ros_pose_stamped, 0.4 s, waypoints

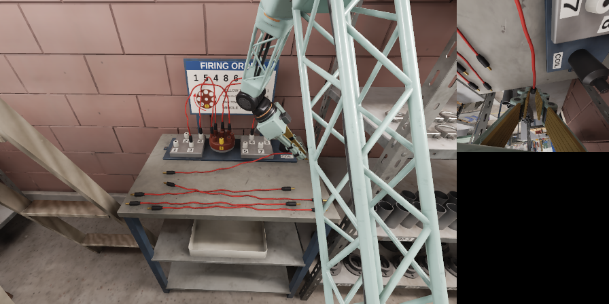R 657 -252 103, -19 -65 -74, 86 -47 19, 15. Base. Head -12 37. Camera 65 192 612, 78 -17 -60, -21 -98 0
pose: {position: {x: 0.6575, y: -0.2521, z: 0.1035}, orientation: {x: 0.817, y: 0.447, z: -0.258, w: 0.256}}
gripper: {position: 0.0151}
base: {forward: 0.0000, left: 0.0000, turn_left: 0.000}
head: {pan: -0.211, tilt: 0.643}

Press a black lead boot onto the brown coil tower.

pose: {position: {x: 0.6901, y: -0.2593, z: 0.1426}, orientation: {x: 0.918, y: 0.333, z: -0.104, w: 0.188}}
gripper: {position: 0.0000}
base: {forward: 0.0000, left: -0.0001, turn_left: 0.000}
head: {pan: -0.212, tilt: 0.643}
